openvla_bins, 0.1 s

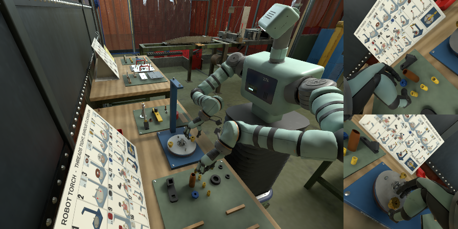R 110 116 837, -2 84 54, -98 8 -16, 37, tips 13 12 104, 20 61 105, 6 62 105. L 135 228 639, -1 84 55, 87 -26 42, 12, tips 14 -22 90, 14 -56 91, 5 -37 62. Base. Camera 624, 1 -84 -55

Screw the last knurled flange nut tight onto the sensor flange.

128 128 128 128 128 128 157 127 137 130 128 128 128 128 128 128 128 128 128 128 128 128 39 128 128 128 128 128 128 128 128 128 128 128 128
